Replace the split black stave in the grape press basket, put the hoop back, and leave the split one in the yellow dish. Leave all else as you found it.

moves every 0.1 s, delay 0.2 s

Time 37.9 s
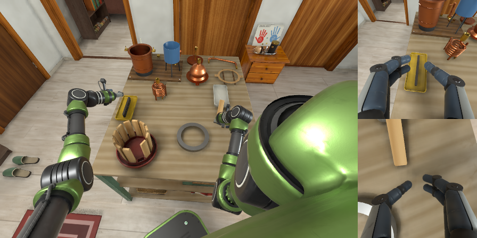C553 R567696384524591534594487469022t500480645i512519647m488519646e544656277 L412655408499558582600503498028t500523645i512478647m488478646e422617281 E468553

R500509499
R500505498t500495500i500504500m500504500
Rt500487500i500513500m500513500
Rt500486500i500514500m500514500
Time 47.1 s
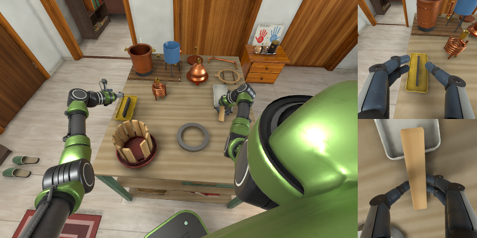C553 R570700413501598517598503478026t500479644i512522647m488522646e558640317 L413655407499556583599511494031t500525646i512476647m488477647e423619279 E468553

R488475493510495501500 L535487473517526554500
R479479490517491503500 L537485470518527557500
R467480484526486504500 L538484468518527559500
R457480479533482505500 L539484466517527560500
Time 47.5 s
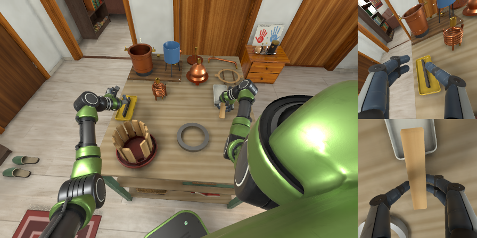C553 R568691412500598521598504480026t500479644i512522647m488522646e557642315 L421652402496541591580556478032t500525646i512476647m488476647e431630271 E468553

R448477475540479505500 L539483464516527561500
R443475472544478505500 L540482462516527561500
R439473470547478506500 L540482460515526561500
R437472469548478506500 L541482458514526562500
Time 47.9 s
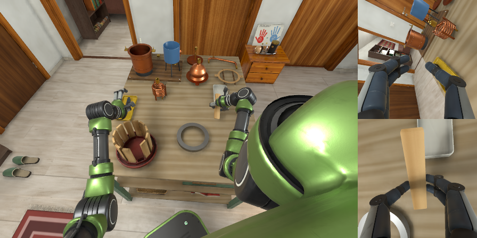C553 R557685408490587549599512499026t500479644i512522647m488522646e552650299 L434647392504523597522595477032t500525646i512476647m488476647e439641260 E468553

R436471467548479505500 L542483456513525563500
R435470466549479505500 L543483454512525563500
R435469465549480505500 L544483451512524564500
R435469464549481505500t500520492 L545483449512524564500
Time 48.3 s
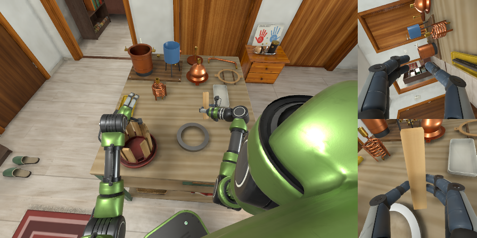C553 R537676400470553580595510529026t500479644i512522647m488522646e544656279 L447641380520516597454589495032t500525646i512476647m488476647e446649247 E468553

R435468464549482505500 L546484448512523564500
R435468463548483504500 L546484449511523564500
R436469464548484504500 L545485454511522564500
R437470464546484504500 L544486460511520562500
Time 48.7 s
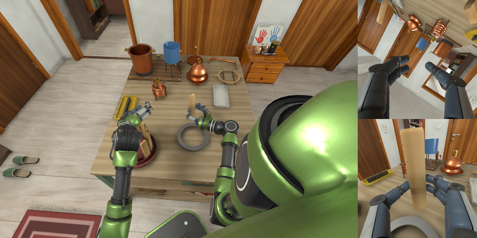C553 R516666390451506587587494549026t500479644i512522647m488522646e540657266 L461636365532523592410538522032t500525646i512476647m488476647e450654232 E468553

R443472468542486505500 L539489470510517555500
R451475472537488504500 L533492479509514545500
R463481479528491503500 L524495488506510532500
R475487485519494502500 L516497493504507520500
